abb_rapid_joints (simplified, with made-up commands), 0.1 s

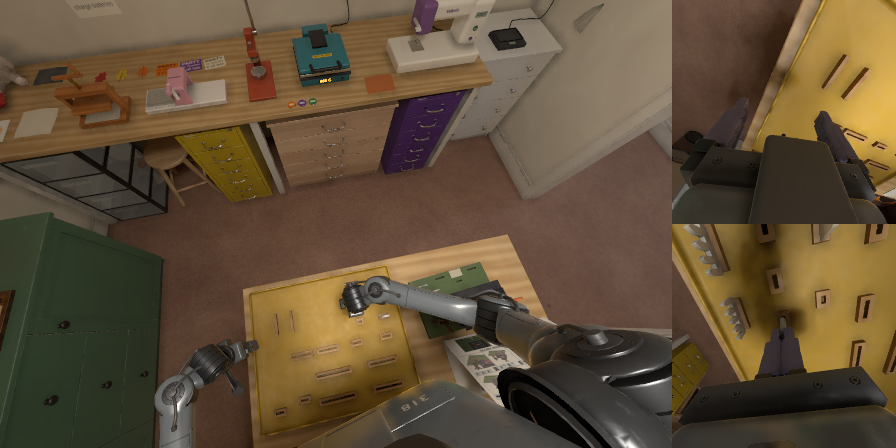R joints 2 23 -54 85 -34 -63 9, 243 -97 88, 0 0 -100, -98 20 0, 5. L joints -25 19 3 103 -58 -67 65, 241 300 158, 0 0 -100, 7 -100 0, 93. Torso joints 724. Base. Head -23 69. Camera 212 -22 1051, 33 -14 -93, -39 -92 0
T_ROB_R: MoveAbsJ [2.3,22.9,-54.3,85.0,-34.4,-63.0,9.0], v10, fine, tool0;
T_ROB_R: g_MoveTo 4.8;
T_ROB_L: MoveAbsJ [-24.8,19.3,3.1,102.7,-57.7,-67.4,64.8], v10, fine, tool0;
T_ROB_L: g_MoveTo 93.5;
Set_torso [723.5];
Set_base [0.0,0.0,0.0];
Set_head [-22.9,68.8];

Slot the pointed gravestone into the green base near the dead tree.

T_ROB_R: MoveAbsJ [-0.6,28.0,-51.5,92.0,-39.3,-63.6,12.5], v300, fine, tool0;
T_ROB_R: g_MoveTo 0.3;
T_ROB_L: MoveAbsJ [-24.8,19.2,3.1,102.8,-57.8,-67.5,64.8], v10, fine, tool0;
Set_base [-0.1,0.2,0.0];
